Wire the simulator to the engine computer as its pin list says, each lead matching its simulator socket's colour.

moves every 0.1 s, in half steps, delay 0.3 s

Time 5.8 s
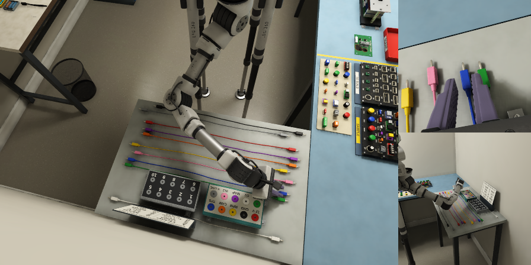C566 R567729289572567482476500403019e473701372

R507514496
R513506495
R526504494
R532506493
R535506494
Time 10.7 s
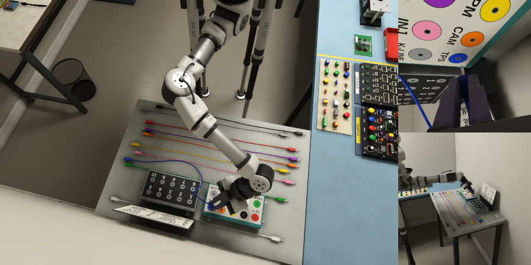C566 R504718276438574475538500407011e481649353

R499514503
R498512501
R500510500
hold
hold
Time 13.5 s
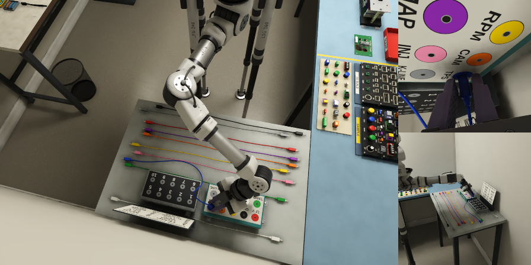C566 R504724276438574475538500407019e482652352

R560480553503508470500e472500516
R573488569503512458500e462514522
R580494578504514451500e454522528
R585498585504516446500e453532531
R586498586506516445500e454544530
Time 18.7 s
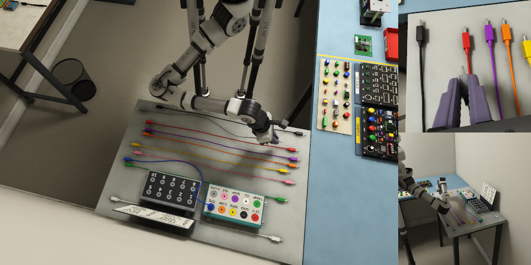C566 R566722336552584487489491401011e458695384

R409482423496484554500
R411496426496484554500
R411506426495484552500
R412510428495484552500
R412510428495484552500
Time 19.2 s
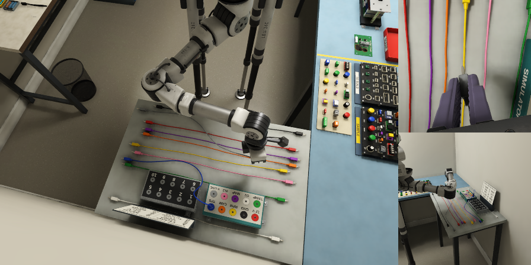C566 R543715316510599489510488401011e461668369

R416510431495484552500
R421512437494486550500e531474478
R430512450495488543500e523484484
R442512464497490533500e513490491
R460508478497492521500
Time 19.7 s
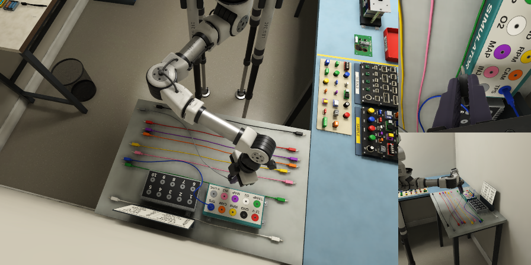C566 R520716297466592483529493404011e469653361

R477510489498494514500
R489506496
hold
hold
hold
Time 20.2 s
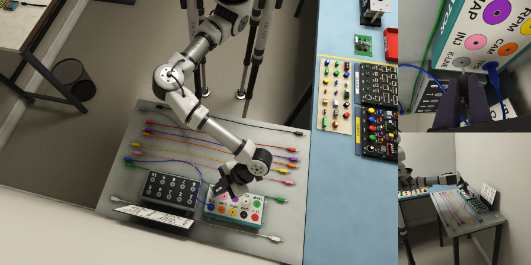C566 R506719288444580477538500407011e473650358

hold
R502504499
R503510501
R503514501
R500518500
R500526500
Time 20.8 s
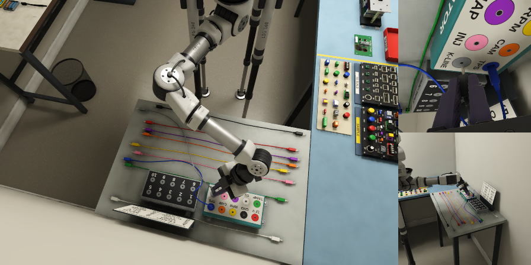C566 R506720288444579477538500408011e473650358

R501536502
R500534500
R500530500
R500512500
R500500500
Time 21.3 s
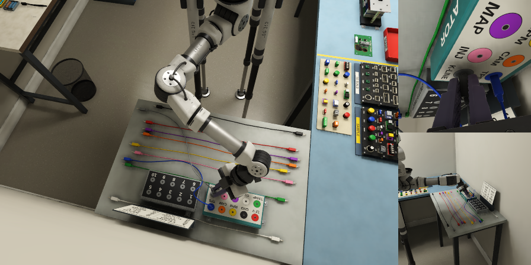C566 R506724288442578476538499407011e474652357

R501496502
hold
hold
R501496502500500500510
R501496502500500500508
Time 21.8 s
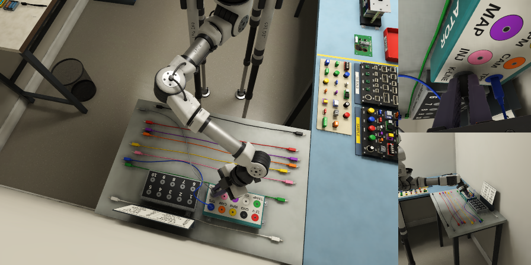C566 R506724288443579477538500408011e474652357

hold
hold
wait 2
R502496499
R507490501
R516480505501502497500
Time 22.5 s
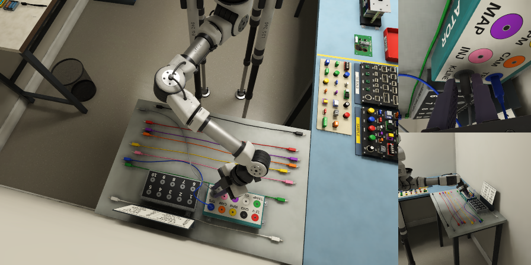C566 R506724289444579476538500408019e474652357

R525470510500502496500
R539468516501504488500
R556476523503508476500e495512503
R572486527503512462500e489524505
R580496529503514453500
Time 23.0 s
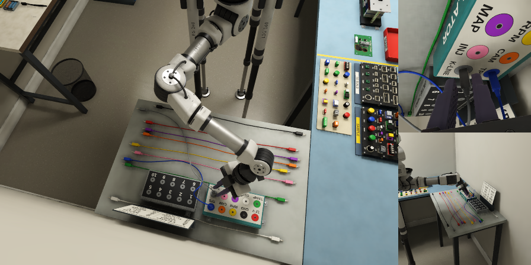C566 R509720289445580477537499407019e474650357

R585498531504516451500
R585498531505516448500
R587498530505516448500
R584500529503516449500
R582504530503516449500
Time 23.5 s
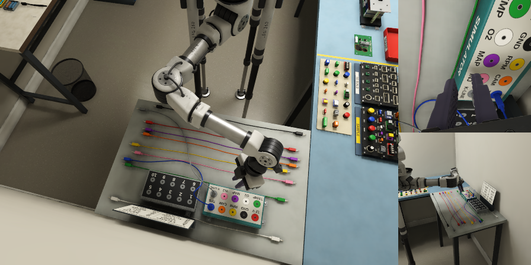C566 R528716297472595484526491404019e472656358

R578506530505516448500e485574523
R574508527505514448500e488578526
R573510526503514449500e489582532
R573510526503516449500e494584537
R573510528504516451500e498590541
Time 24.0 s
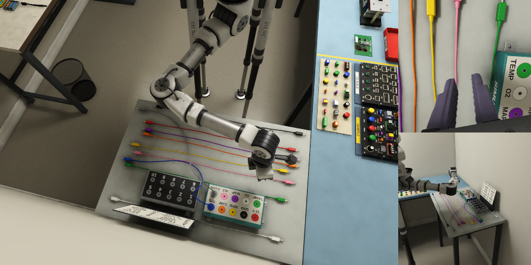C566 R552716305521597488504487401019e467675364

R567514527503514453500
R564524524504514455500
R558534522504512460500
R551540521503510465500
R539536516500508473500
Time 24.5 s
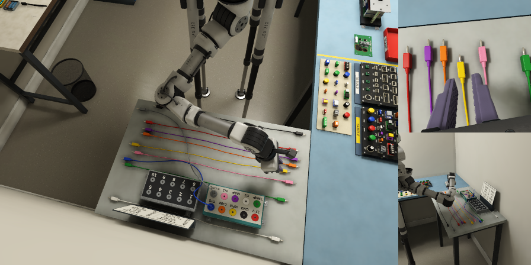C566 R569718311556582486487492401019e467693372

R528526511500506482500
R517516507502502490500
hold
hold
hold
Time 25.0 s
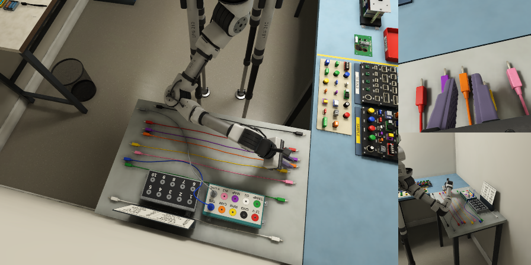C566 R581727316576562481477499403019e472713385

R506508499
R513518500
R513524500
R511526499
R506522499
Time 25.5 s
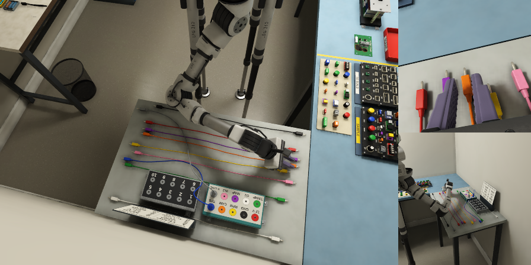C566 R583729316577562482477500403019e472713384

R504516500
R502510499
hold
R500506500
R500506500500500500481
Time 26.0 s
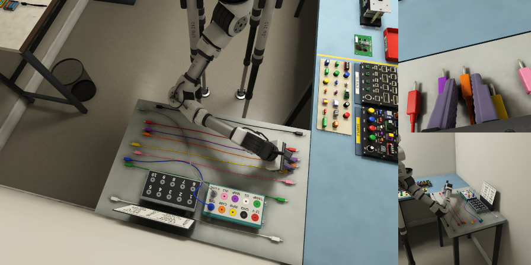C566 R585733316577561482477500403019e474715385

hold
hold
hold
hold
hold
hold
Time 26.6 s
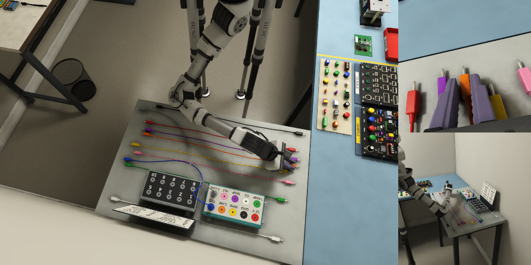C566 R584733315577561481477499403012e474715385

hold
R498498501503498505500
R494488496501496511500
R483472488498494519500
R471458483497492526500
R452454472497490535500
R438458462497488542500
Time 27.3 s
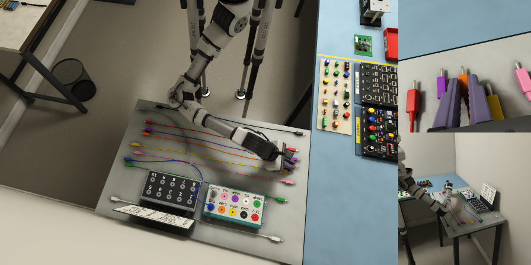C566 R584732315574565483478499402011e474713383

R426460455497486547500
R418462449496484549500e502400445
R413464448497484551500
R413466448496484554500
R413472448496484554500
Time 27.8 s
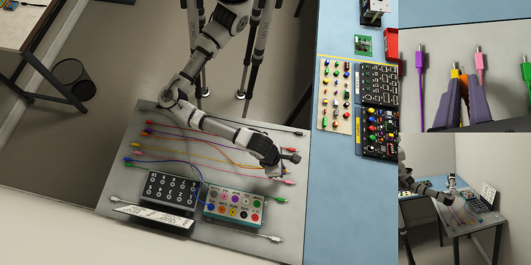C566 R569721306548587487491490401011e470691368

R414482449495484552500
R415496451495484552500
R417506450495484552500
R417510450496484554500
R418510452495484552500
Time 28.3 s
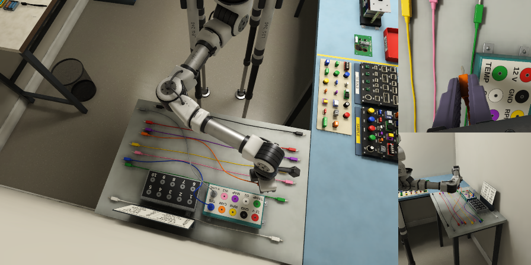C566 R546714293505599488512487402011e474666358

R420508453494484550500
R424508456495486547500e525482487
R435508464497488542500e523490488
R446510473497490533500e514494493
R464508482497492521500e509496495
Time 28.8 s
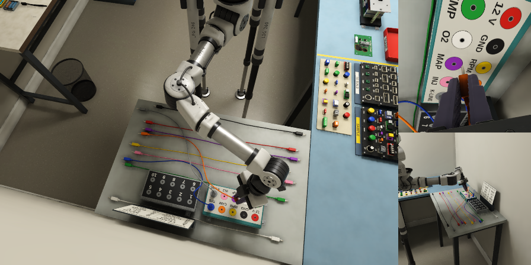C566 R522717279458589481532495405011e483654352

R477508489499496512500
R489504496501498506500
hold
R500500500
hold
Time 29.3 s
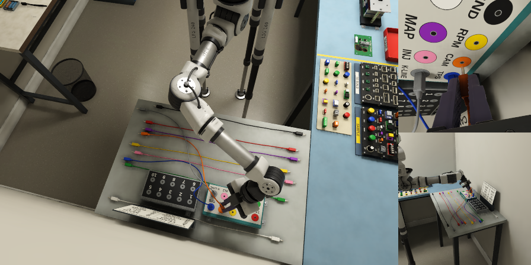C566 R513719274444580477538500407011e485653351

hold
R502506499
R502512499
R500514500
R500516500
R500526500
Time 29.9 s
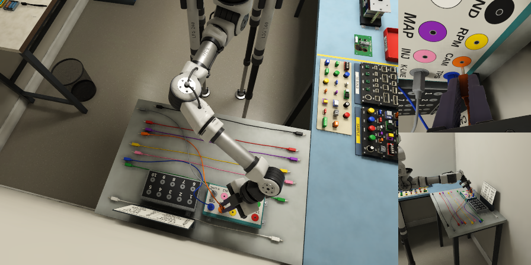C566 R513719274444579477538500408011e486653350

R500536500
R500538500
R500534500
R500518500
R500500500
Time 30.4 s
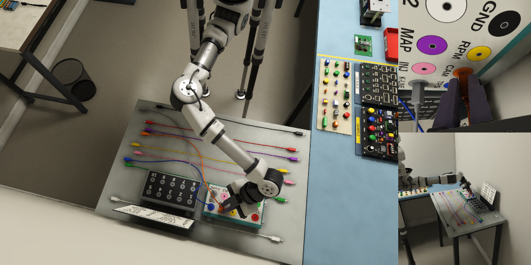C566 R513723274443579477538500407011e486655350

R500496500
hold
hold
R500496500500500500510
R503496501500500500508
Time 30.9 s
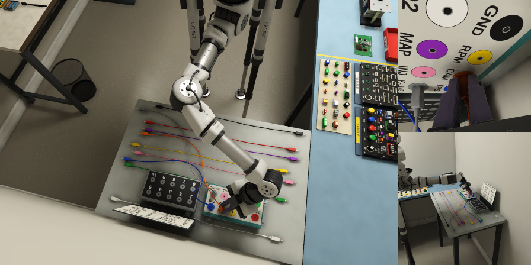C566 R513724274444579477538501407011e486655350

hold
hold
R500500500
hold
R500498500
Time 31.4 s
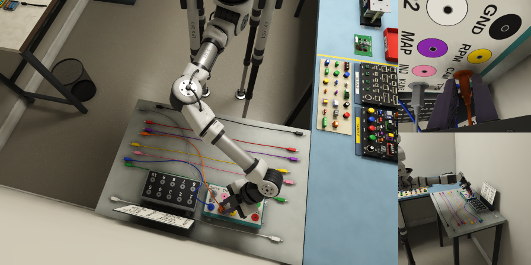C566 R513724274444579477538500408019e486655350

R505490502
R514480506499500498500
R523470511500502496500
R534470514501504488500
R547478519502508477500
R556486523504510464500
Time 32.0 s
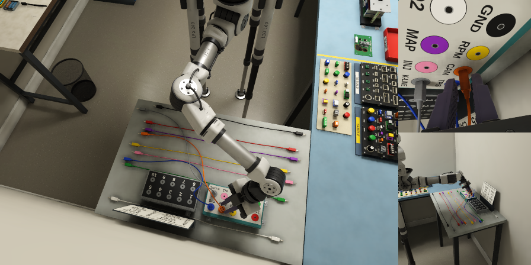C566 R515721275444580477538500408019e486654350

R563494527504514455500e479528508
R568498528504514451500
R570498527506516450500
R570498527506516450500
R570500527506514450500
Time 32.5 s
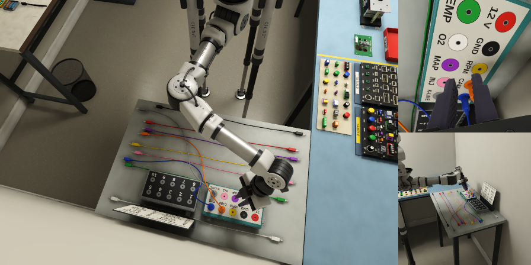C566 R529716281468593483528492404019e484655351

R566504525503514449500
R564506524503516449500
R562508525506516450500
R560508526506514450500
R559510524504514451500
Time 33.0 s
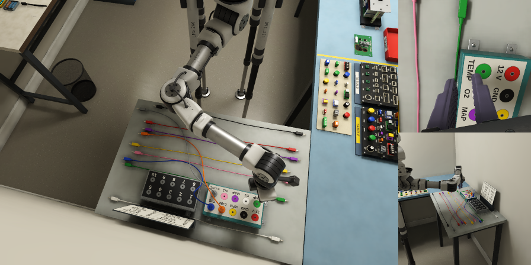C566 R548716288511599488510487401019e478666355

R558510522504514451500
R556514523504514451500
R554522522503514453500
R548532520504512460500
R545540518504510464500e514588546
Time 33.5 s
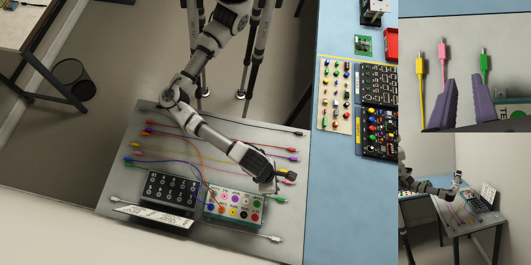C566 R563718294552585488492491401019e473684363

R535538516503508471500
R524528512501506479500
R513516507501504488500
hold
hold
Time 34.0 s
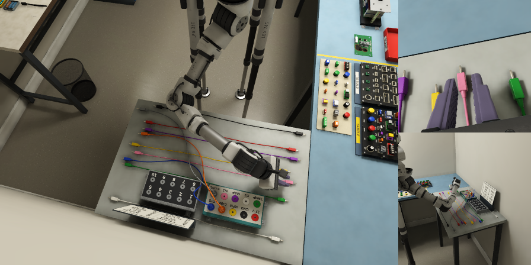C566 R574726298575564484480499402019e475706375

hold
R506508499
R515516499
R518524500
R512526501
R506522499
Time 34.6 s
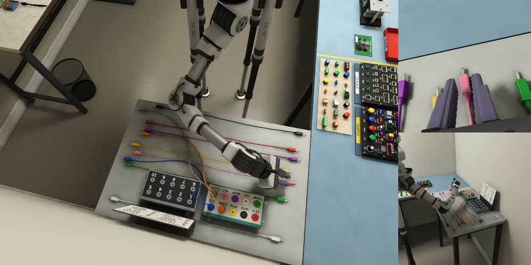C566 R576728299577561484479500402019e476710377

R504516500
R502510499
hold
hold
R500506500501500502481
